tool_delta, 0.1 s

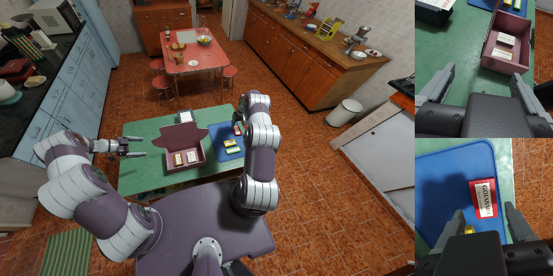R 218 772 610, -1 100 0, 97 1 22, 68. L -367 681 382, 76 57 31, 39 -1 -92, 94. Base. Camera 851, 0 84 54, 100 0 0

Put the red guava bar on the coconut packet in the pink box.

R501502538500501504500 L500500500 B500500500
